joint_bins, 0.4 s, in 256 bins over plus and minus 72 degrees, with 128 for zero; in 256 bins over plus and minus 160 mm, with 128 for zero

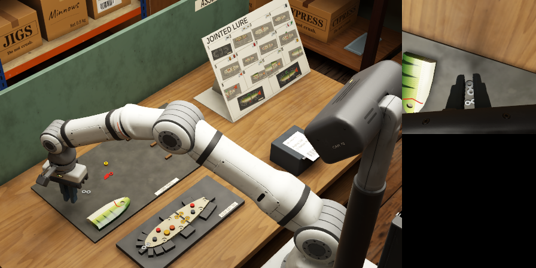R joints -21 56 62 0 61 -92, 712 244 61, 0 0 -100, 92 39 0, 12. Torso joints 471. Base. Camera -351 843 1312, 52 -55 -66, -73 -69 0

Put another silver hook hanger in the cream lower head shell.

127 101 177 128 107 88 22 128 128 128 128
